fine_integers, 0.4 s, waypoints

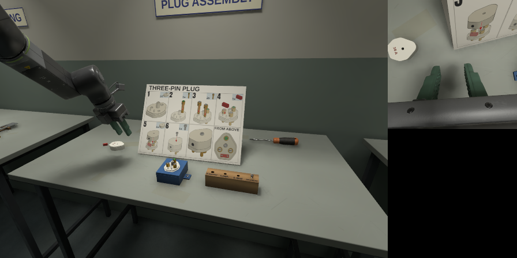R 679 125 119, 37 -9 -93, -5 -100 7, 36. Base. Camera 130 -383 417, 86 34 -39, 36 -93 -3
67906,12529,11948,30045,-614,5729,3552,0,0,0

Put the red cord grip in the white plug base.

71621,27287,10708,30763,6765,5522,3552,4,13,0
